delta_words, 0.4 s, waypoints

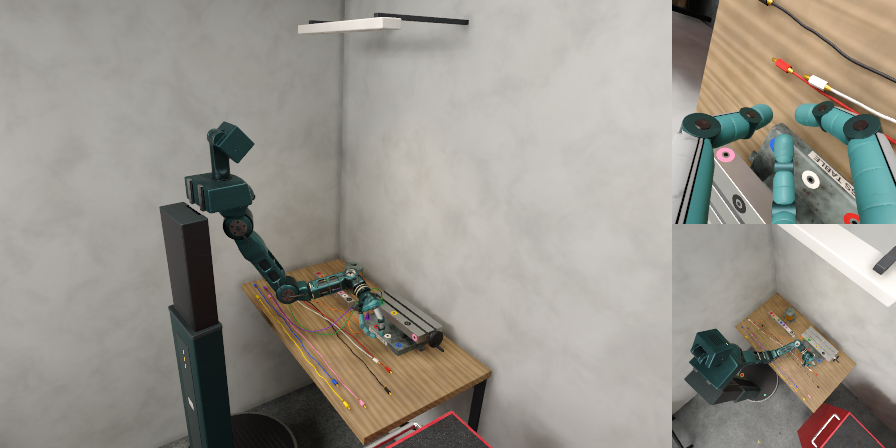R 179 983 1341, 33 79 -51, -35 60 72, 24, tips 0 -20 152, 17 10 153, -17 10 152. Base. Camera 1940, 1 37 93, 100 -2 0

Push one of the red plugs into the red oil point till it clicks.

R left 5 down 53 near 43 tipnear 13 ccw 5 tipright 3 close 1t500500500i500500500m499500501 B500500500
